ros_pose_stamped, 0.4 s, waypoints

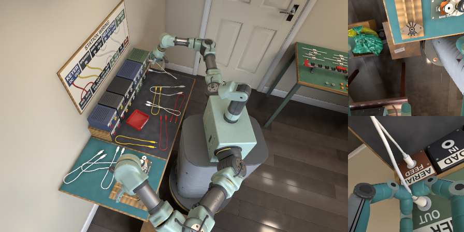R 383 -703 116, 36 -15 -92, 93 17 33, 1, tips 0 0 132, 12 9 132, -9 6 130. L 457 280 311, 0 0 -100, 0 -100 0, 142, tips 0 82 147, 71 -41 147, -71 -41 147. Base. Camera 359 513 1190, -8 -56 -83, -100 6 5
right_pose: {position: {x: 0.3832, y: -0.7032, z: 0.1157}, orientation: {x: 0.642, y: 0.741, z: 0.063, w: 0.186}}
right_gripper: {position: 0.0009}
right_thumb: {thumb_x: 0.0000, thumb_y: -0.0002, thumb_z: 0.1317}
right_index: {index_x: 0.0117, index_y: 0.0089, index_z: 0.1320}
right_middle: {middle_x: -0.0088, middle_y: 0.0055, middle_z: 0.1302}
left_pose: {position: {x: 0.4573, y: 0.2805, z: 0.3106}, orientation: {x: 1.000, y: 0.001, z: -0.001, w: 0.000}}
left_gripper: {position: 0.1421}
left_thumb: {thumb_x: 0.0000, thumb_y: 0.0820, thumb_z: 0.1466}
left_index: {index_x: 0.0711, index_y: -0.0410, index_z: 0.1465}
left_middle: {middle_x: -0.0711, middle_y: -0.0410, middle_z: 0.1465}
base: {forward: 0.0000, left: 0.0000, turn_left: 0.000}

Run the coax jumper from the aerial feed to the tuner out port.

right_pose: {position: {x: 0.3910, y: -0.7049, z: 0.1177}, orientation: {x: 0.628, y: 0.733, z: 0.090, w: 0.244}}
right_gripper: {position: 0.0073}
right_thumb: {thumb_x: 0.0000, thumb_y: 0.0151, thumb_z: 0.1182}
right_index: {index_x: -0.0098, index_y: -0.0056, index_z: 0.1132}
right_middle: {middle_x: 0.0066, middle_y: -0.0041, middle_z: 0.1148}
left_pose: {position: {x: 0.4576, y: 0.2805, z: 0.3105}, orientation: {x: 1.000, y: 0.001, z: -0.001, w: 0.000}}
